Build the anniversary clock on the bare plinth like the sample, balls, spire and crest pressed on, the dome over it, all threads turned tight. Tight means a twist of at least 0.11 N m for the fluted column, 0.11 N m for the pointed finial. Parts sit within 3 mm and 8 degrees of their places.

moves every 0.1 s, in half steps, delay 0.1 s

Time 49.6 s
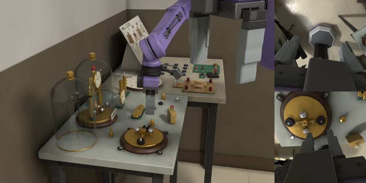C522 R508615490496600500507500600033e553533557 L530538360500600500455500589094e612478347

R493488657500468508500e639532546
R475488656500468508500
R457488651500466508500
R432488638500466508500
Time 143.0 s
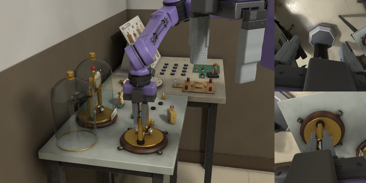C522 R499616466500600500405500531015e533537539 L530538360500600500455500589094e612478347

R502498502500654500500
R502498500500656500500
R502498500500656500500e498496498
R502498500500656500500
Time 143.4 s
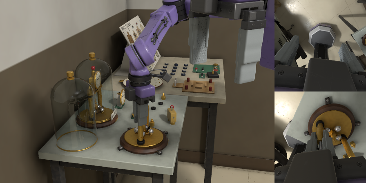C522 R499616466499600500457500590015e533536539 L530538360500600500455500589094e612478347

R502498500500656500500
R502498500500654500500e500500500
R502498500500656500500
R502498500500656500500
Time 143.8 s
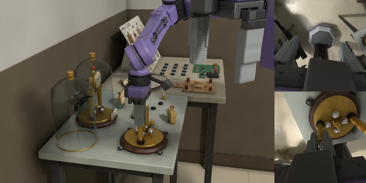C522 R499616466500600500536500593015e533535539 L530538360500600500455500589094e612478347

R502498500500648500500
R502498500500610500500
R502498500500566500500
hold
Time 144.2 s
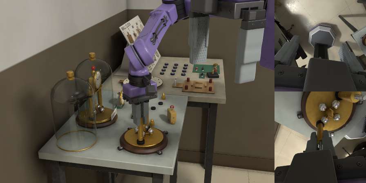C522 R499616466500600500589500546015e533534538 L530538360500600500455500589094e612478347

hold
hold
hold
R502498500500500500510
hold
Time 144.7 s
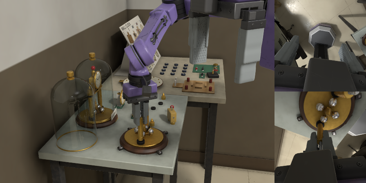C522 R499616466500600500592500539015e533534538 L530538361500600500455500589094e612478347

hold
hold
R498500500500492500500
R498500500500454500500
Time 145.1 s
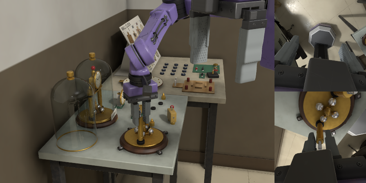C522 R499615466500600500592500539025e533534538 L530538360500600500455500589094e612478347

R500500500500410500500e502506502
R500500500500374500500
R502500500500354500500
R500500500500348500500e504512504
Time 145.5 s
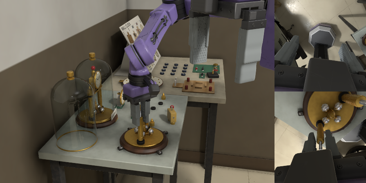C522 R499615466500600500573500568025e533535539 L530538360500600500455500589094e612478347

R500500500500346500500
R500500502500346500500
R500500502500344500500
R500500500500344500500
